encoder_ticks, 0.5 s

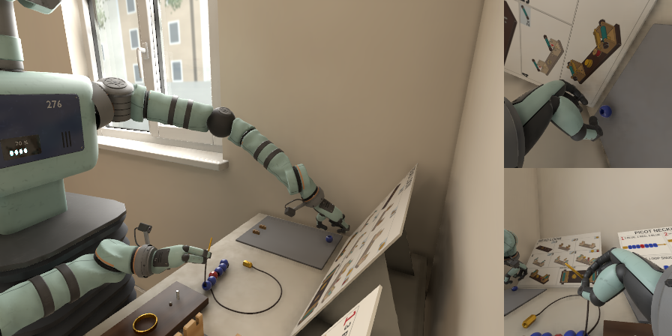R joints 24 15 -69 97 -49 -69 159, 420 79 894, 64 67 -39, 75 -41 53, 0, tips 15 32 90, 16 42 92, 5 37 53. L joints 70 49 -93 53 59 -39 49, 657 394 839, 6 42 -91, -99 14 0, 16, tips 14 -19 90, 14 -59 91, 6 -36 62. Torso joints 291. Base. Camera 686 -384 1242, -33 91 -27, 94 34 0
2322,2213,1263,3156,1489,1265,3854,0,15,32,90,16,42,92,5,37,53,2847,2600,989,2654,2717,1607,2600,16,14,-19,90,14,-59,91,6,-36,62,291,0,0,2048

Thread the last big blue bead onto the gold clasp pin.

2322,2214,1263,3157,1489,1266,3854,0,16,41,86,18,33,85,5,37,54,2847,2599,989,2652,2718,1608,2598,16,14,-19,91,14,-60,92,6,-36,62,291,0,0,2047
